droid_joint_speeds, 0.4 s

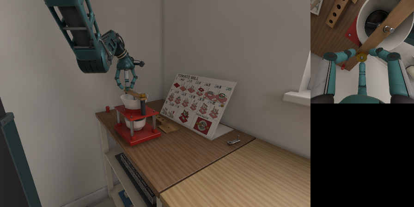R joints -74 35 79 -29 -86 -135, 271 489 233, -1 0 -100, -91 -42 1, 40, tips 0 -28 152, 25 14 152, -24 14 152. Torso joints 800. Base. Camera 166 -354 420, 28 91 -32, 95 -30 -1

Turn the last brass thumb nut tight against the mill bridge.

[0.14, -0.12, 0.22, 0.73, 0.27, -1.15, 0.94, 0.000, 0.016, 0.000, -0.009, -0.008, 0.001, 0.012, -0.005, 0.001, 0.000, 0.000, 0.000, 0.000]
